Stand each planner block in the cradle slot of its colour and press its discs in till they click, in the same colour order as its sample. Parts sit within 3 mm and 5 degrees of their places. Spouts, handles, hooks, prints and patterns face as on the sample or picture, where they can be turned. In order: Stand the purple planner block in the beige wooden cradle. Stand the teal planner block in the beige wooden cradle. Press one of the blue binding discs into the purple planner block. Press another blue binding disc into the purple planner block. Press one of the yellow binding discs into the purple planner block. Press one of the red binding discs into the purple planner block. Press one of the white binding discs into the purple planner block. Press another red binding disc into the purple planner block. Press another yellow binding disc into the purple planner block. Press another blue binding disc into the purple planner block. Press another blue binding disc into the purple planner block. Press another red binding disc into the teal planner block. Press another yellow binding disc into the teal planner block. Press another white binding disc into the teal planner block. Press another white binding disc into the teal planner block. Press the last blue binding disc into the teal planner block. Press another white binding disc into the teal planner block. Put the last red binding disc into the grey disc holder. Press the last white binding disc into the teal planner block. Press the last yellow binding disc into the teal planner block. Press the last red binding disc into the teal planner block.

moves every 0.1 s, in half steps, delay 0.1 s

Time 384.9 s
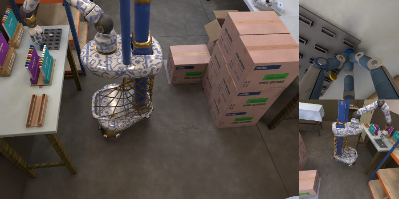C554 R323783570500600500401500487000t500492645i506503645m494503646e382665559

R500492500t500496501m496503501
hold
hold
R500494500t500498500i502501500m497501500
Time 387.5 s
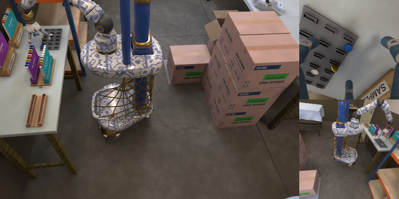C554 R323777570500600500401500487124t500431647i561535647m439535647e384662560

Rt500505500i490494500m510495500
Rt500505500i490494500m510494500
Rt500506500i490494500m509494500
Rt500507500i490494500m510494500
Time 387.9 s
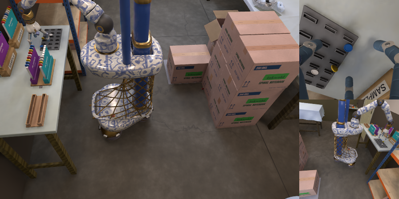C554 R323777570500600500401500487102t500438647i550529647m450529647e384662560

Rt500508500i490494498m510494499
Rt500508500i490494494m510494495
Rt500509500i490494490m511494491
Rt500508500i489494488m511494487
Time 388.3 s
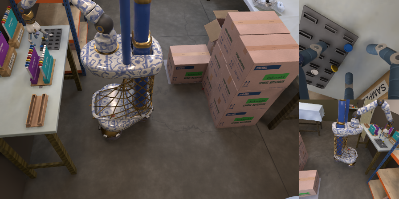C554 R323777570500600500401500487077t500447647i537521645m462522645e384662560

Rt500511495i490495491m510495490
Rt500512491i491495496m509495495
Rt500512488i498499499m503498499
Rt500512490i497498499m504498499
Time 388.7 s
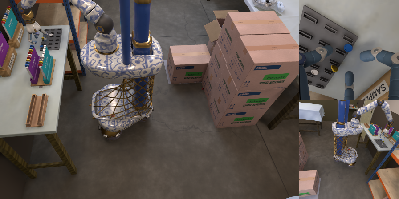C554 R323777570500600500401500487049t500460642i524514633m475515633e384662560

Rt500509494
Rt500507498i498499500
Rt500500502i496498498m504497498
Rt500492503i500500501m500499500
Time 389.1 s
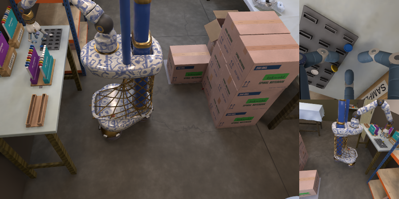C554 R323777570500600500401500487036t500473633i522513632m478513632e384662560

Rt500498499
Rt500505498i501500501
Rt500507498
hold
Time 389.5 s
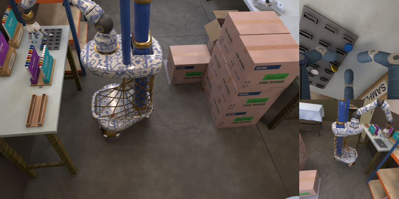C554 R323777570500600500401500487036t500471633i521512633m479512632e384662560

hold
R500506500
R500514500
R499518502
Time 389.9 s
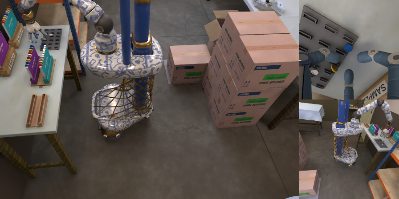C554 R323778570500600500401500487033t500475633i521512633m479512632e384662560

R500516500
R500510500
hold
R500500500
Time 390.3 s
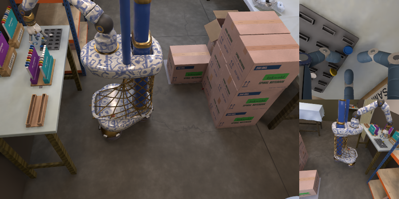C554 R323781570500600500401500487033t500475633i521512633m479512632e382664560

hold
R500502500
R500514500
R502526501
R502530501
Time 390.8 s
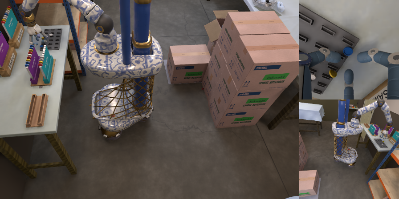C554 R323783570500600500401500487033t500475633i521512633m479512632e382665560

R501526498
R500522500
R500522500
R500522500
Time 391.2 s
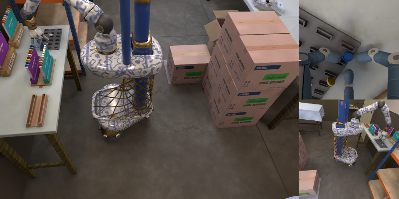C554 R323788570500600500401500488033t500475633i521512633m479512632e380668561

R500518500
R500512500
hold
hold
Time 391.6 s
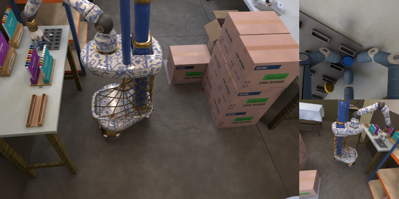C554 R323792570500600500401500488033t500475633i521512632m479512632e378670561

R500502500
R500504500
Ri501501501m500501501
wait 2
Rt500504500i496498501m504498501
Rt500505500
Ri496498500m504498500
Rt500503500i496498500m504498500
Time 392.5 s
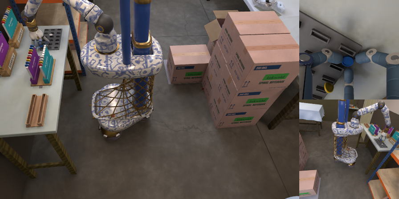C554 R323792570500600500401500488025t500479632i518510632m482510632e378670561

Rt500503500i496498500m504498500
Ri496498501m504498501
Rt500503501i496498501m504498501
Rt500500499i499500500m501500500
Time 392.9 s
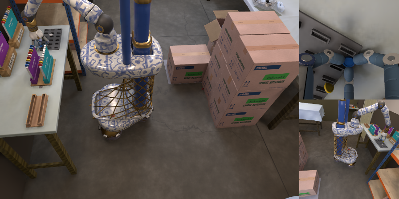C554 R323792570500600500401500488018t500482632i515508632m485508632e378670561

Rt500502498i496498497m503498497
Rm504498497
hold
hold
R500494500
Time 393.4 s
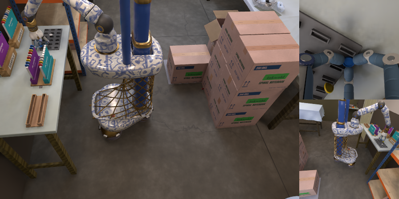C554 R323792570500600500401500488018t500482632i514508632m486508632e378670561

R500488500
R500482500i497498498m503499498
R502478501
R500470500
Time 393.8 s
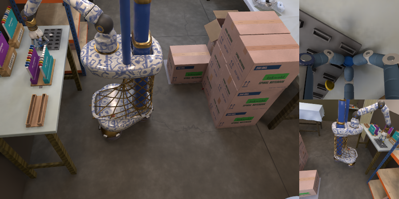C554 R323790570500600500401500488017t500482632i514508632m486508632e379669561

R500462500
R500460500
R500462500
R501476498
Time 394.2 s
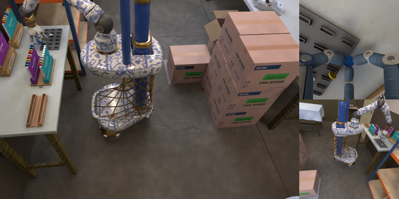C554 R323782570500600500401500487017t500482632i514508632m486508632e382665560

hold
hold
hold
R503500499497498501500
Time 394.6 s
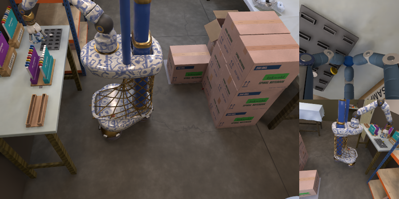C554 R323779570500600500401500487017t500482632i514508632m486508632e383663560

R505500496495494501500
R508500493490492501500
R509500492486488501500
R510498490483486502500i497497498m502498498
